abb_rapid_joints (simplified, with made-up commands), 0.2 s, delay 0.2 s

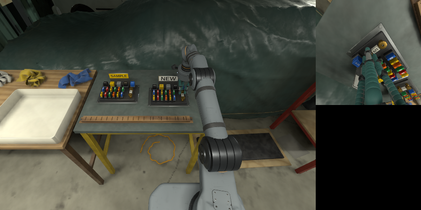R joints 8 -12 70 34 -25 85 66, 757 5 54, 9 0 -100, -100 -4 -9, 24. Torso joints 783. Base. Head 0 49. Camera 19 170 754, 66 0 -75, 0 -100 0
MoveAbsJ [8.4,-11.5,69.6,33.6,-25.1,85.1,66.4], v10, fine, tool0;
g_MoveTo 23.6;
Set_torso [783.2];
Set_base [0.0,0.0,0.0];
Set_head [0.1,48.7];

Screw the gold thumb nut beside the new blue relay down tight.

MoveAbsJ [8.9,-12.1,69.2,34.5,-24.7,84.3,69.8], v20, fine, tool0;
g_MoveTo 14.1;
Set_base [0.0,-0.1,0.0];
